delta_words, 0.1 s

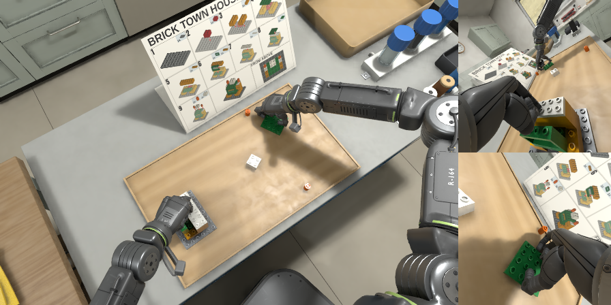R 133 875 458, 9 100 -4, -88 10 46, 25, tips 13 13 90, 14 65 91, 6 36 62, -8 33 55, -18 33 50. L -91 798 170, 20 94 26, -37 32 -87, 0, tips 17 -37 68, 14 -40 104, 5 -37 62, -8 -34 55, -19 -32 50. Base. Camera 1733, 1 93 38, 100 -1 0

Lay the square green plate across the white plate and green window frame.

R left 1 down 2 away 2 tipaway 0 close 5t500503500i500495500m500500500r500500500l500500500 L up 4 away 3 tipnear 1t500500500i499497501m500500500r500500500l500500500 B500500500
